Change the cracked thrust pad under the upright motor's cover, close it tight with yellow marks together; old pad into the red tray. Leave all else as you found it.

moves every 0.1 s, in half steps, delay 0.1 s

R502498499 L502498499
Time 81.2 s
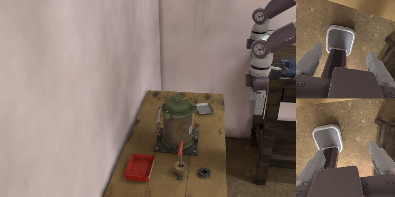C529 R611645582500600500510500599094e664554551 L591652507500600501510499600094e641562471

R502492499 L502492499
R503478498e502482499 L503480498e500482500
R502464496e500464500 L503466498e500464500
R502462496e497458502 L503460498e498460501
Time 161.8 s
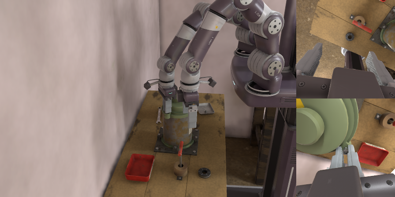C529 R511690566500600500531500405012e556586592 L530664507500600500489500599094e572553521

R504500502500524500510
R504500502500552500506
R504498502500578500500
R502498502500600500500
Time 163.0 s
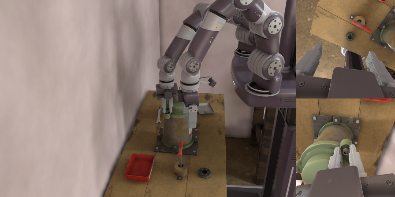C529 R511690566500600500400500503018e556586592 L530664507500600500489500599094e572553521

R502498502500610500500
R502498502500610500500
R502498502500608500500
R502498502500608500500
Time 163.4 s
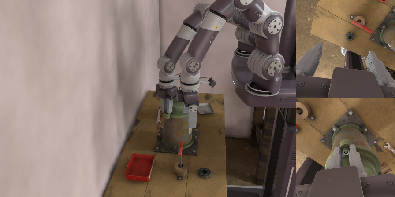C529 R511690566500600500436500577018e556586592 L530664507500600500489500599094e572553521

R502498502500608502500
R502498502500610502500
R502498500500610500500
R502498502500610500500
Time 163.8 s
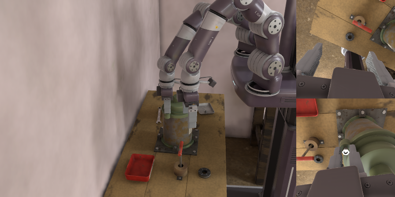C529 R511690566500600500514500599018e556586592 L530664507500600500489500599094e572553521

R502498502500608500500
R502498502500608500500
R502498502500610502500
R502498502500610502500
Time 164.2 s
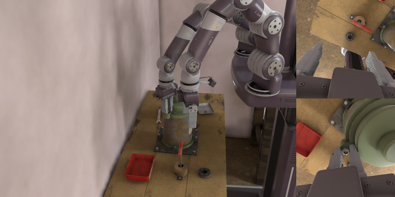C529 R511690566500600500582500557018e556586592 L530664507500600500489500599094e572553521

R502498502500610500500
R502498502500602500500
R502498502500562502500
R502498502500520502500
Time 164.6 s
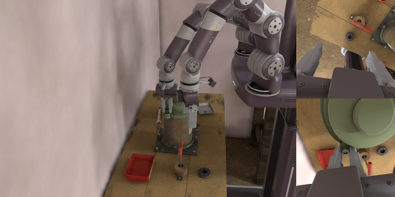C529 R511690566500600500599500483018e556586592 L530664507500600500489500599094e572553521

hold
hold
R502498502500476500482
R502498502500450500500
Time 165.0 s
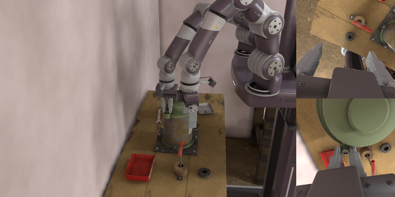C529 R511690566500600500598500482018e556586592 L530664507500600500489500599094e572553521

R504498502500424498500
R504498502500406498500
R504498502500400500500
R504498502498398500500
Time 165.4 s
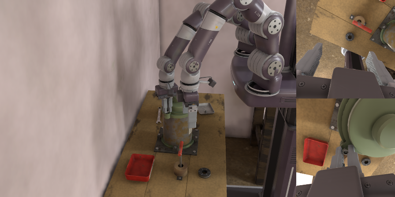C529 R511690566500600500591500541012e556586592 L530664507500600500489500599094e572553521

R504498502500396498500
R504498502500396498500
R504498502500398498500
R504498502500398500500
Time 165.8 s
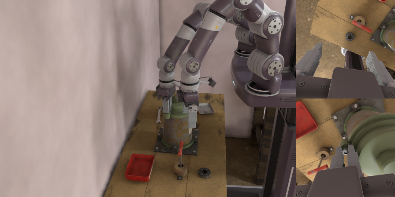C529 R511690566500600500535500594012e556586592 L530664507500600500489500599094e572553521

R504498502500398500500
R504498502500398498500
R504498502500398498500
R504498502500396500500
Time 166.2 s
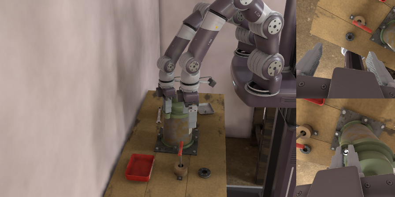C529 R511690566500600500458500591012e556586592 L530664507500600500489500599094e572553521

R504498502500398500500
R504498502500398498500
R504498502500398498500
R504500500500396500500
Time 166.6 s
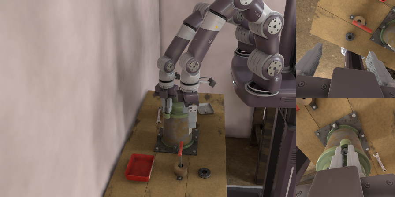C529 R511690566500600500406500534012e556586592 L530664507500600500489500599094e572553521

R504500500500398500500
R504498502500398498500
R504498502498396498500
R504496502498396498500
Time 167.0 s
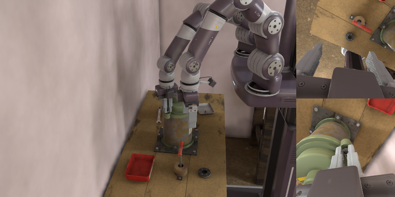C529 R511690566500600500409500458012e556586592 L530664507500600500489500599094e572553521

R504496502500396500500
R504496502500398500500
R504494502500398500500
R504494502498404500500
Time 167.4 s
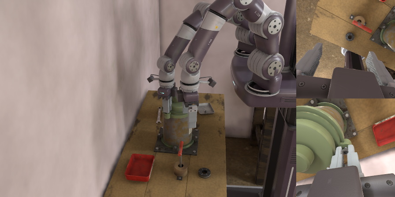C529 R511689566500600500466500406012e556585592 L530664507500600500489500599094e572553521

R504496502498442500500
R500498502500480500500
hold
hold
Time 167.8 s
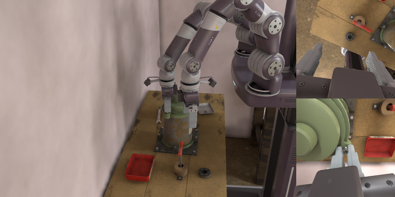C529 R511689566500600500502500400012e557585592 L530664507500600500489500599094e572553521

R502472504500502500500
R503446514500506500500
R503436538500516500500
R503436562500526500500
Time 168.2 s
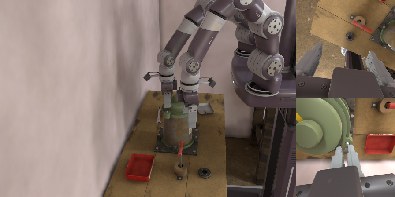C529 R511682568500600500498500400012e558581594 L530664507500600500489500599094e572553521

R503438578500532498500
R507448584502536498500
R520470589502540500500e516456545 Le500502500
R536494591502544500500
